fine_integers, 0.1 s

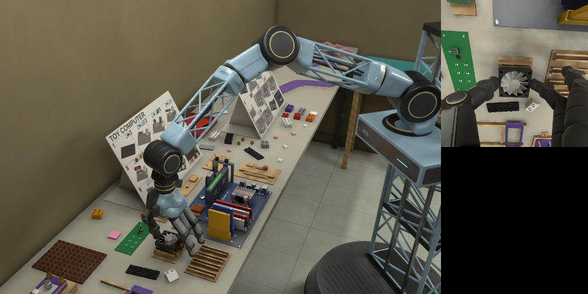R 894 56 50, -1 0 -100, -76 65 1, 54, tips 0 -39 176, 30 94 177, 0 38 178, -30 94 177. Camera 1098 1171 1015, -27 -82 -50, -95 30 1
89430,5604,4952,13135,-28412,-123,5410,0,-3941,17560,3034,9422,17673,0,3798,17793,-3034,9391,17653

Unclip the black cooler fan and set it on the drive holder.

89425,5619,4843,13149,-28451,-105,3901,0,-2589,17262,3034,9452,17634,0,1739,17290,-3034,9487,17655
